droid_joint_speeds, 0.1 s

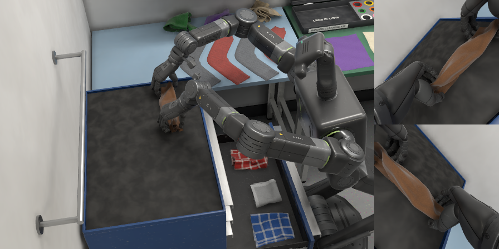R joints 124 57 -101 91 90 -63 21, 599 -297 974, 1 0 -100, 97 26 1, 45, tips 15 15 124, 21 78 126, 4 71 125, -12 66 122, -28 90 109. L joints 126 1 -104 72 87 -64 60, 591 -104 975, 0 -1 -100, -97 26 0, 37, tips 15 -20 124, 21 -73 126, 4 -69 125, -12 -63 122, -28 -68 109. Torso joints 174. Base. Camera 631 1178 2286, -5 -70 -72, -99 13 -6

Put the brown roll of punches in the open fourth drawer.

[0.00, 0.00, 0.00, -0.01, 0.00, 0.00, 0.00, 0.73, 0.000, 0.000, 0.000, 0.000, -0.018, 0.000, 0.000, -0.012, 0.000, 0.000, -0.019, 0.000, 0.000, 0.000, 0.000, 0.00, 0.00, 0.00, -0.01, 0.00, 0.00, -0.01, 0.72, 0.000, -0.014, 0.000, 0.000, 0.018, 0.002, 0.000, 0.016, 0.001, 0.000, 0.016, 0.000, 0.000, 0.018, 0.000, 0.000, 0.000, 0.000, 0.00]
